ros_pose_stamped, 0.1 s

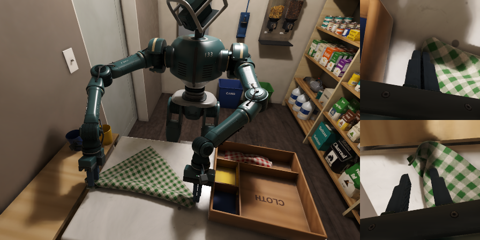R 644 -347 893, 35 -1 -94, -93 -9 -35, 30. L 650 70 883, 42 -1 -91, -8 -100 -3, 2. Base. Camera 1021 48 1535, -79 -10 -61, -15 99 2
right_pose: {position: {x: 0.6444, y: -0.3465, z: 0.8928}, orientation: {x: -0.725, y: 0.665, z: -0.135, w: 0.118}}
right_gripper: {position: 0.0304}
left_pose: {position: {x: 0.6504, y: 0.0700, z: 0.8828}, orientation: {x: -0.976, y: 0.044, z: -0.215, w: 0.006}}
left_gripper: {position: 0.0018}
base: {forward: 0.0000, left: 0.0000, turn_left: 0.000}

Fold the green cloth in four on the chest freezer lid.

right_pose: {position: {x: 0.6337, y: -0.3469, z: 0.9270}, orientation: {x: -0.724, y: 0.670, z: -0.122, w: 0.106}}
right_gripper: {position: 0.0704}
left_pose: {position: {x: 0.6505, y: 0.0697, z: 0.8835}, orientation: {x: -0.976, y: 0.043, z: -0.214, w: 0.006}}
left_gripper: {position: 0.0000}
